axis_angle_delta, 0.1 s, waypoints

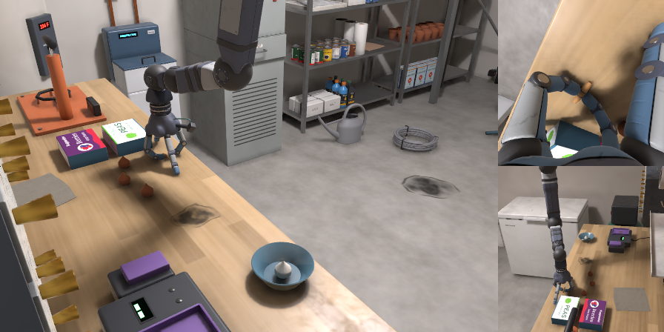R 286 119 -1, 0 0 -100, 15 99 0, 10, tips 0 -13 132, 112 0 132, 0 13 132, -114 0 129. Base. Camera -813 525 616, 73 -47 -49, -54 -84 -1

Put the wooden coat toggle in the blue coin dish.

position: -0.2 -0.1 0.8; rotation: -0.41 0.91 -0.05 0.4; gripper: 0.4; thumb: 0.0 0.1 -0.1; index: -0.4 0.0 0.3; middle: -0.1 -0.4 -0.2; ring: 0.6 0.0 0.5
base: 0.0 0.0 0.0
